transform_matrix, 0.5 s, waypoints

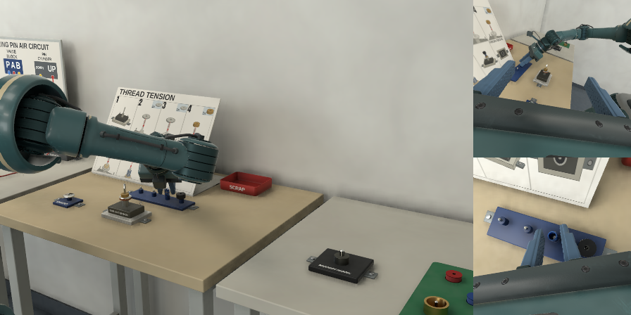R 566 -219 38, 61 17 -78, 28 -96 1, 25. L 456 165 242, -3 -100 -7, -100 2 6, 110. Base. Camera -757 -913 574, 90 33 -29, 34 -94 -1
right matrix: 0.744 0.280 0.607 0.566 0.222 -0.960 0.171 -0.219 0.630 0.008 -0.776 0.038; gripper: 0.025
left matrix: 0.057 -0.998 -0.028 0.456 -0.071 0.024 -0.997 0.165 0.996 0.059 -0.070 0.242; gripper: 0.110
base: 0.000 0.000 0.000

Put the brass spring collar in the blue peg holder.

right matrix: 0.745 0.280 0.605 0.540 0.223 -0.960 0.171 -0.207 0.629 0.008 -0.778 0.108; gripper: 0.030
left matrix: 0.057 -0.998 -0.028 0.456 -0.072 0.024 -0.997 0.165 0.996 0.059 -0.070 0.242
base: -0.001 0.000 0.000
